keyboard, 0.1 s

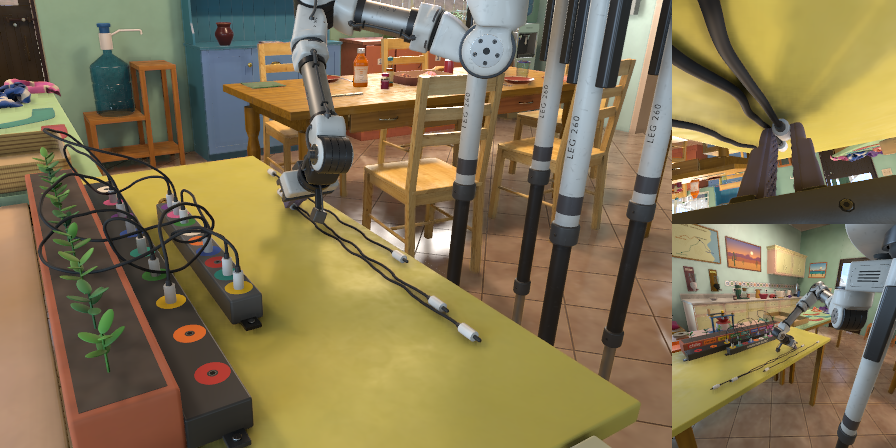R -90 415 1128, -38 64 67, -87 0 -49, 13. Base. Camera 434, 0 38 92, 100 -1 0

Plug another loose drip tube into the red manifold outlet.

> a1 r7 s5 x13
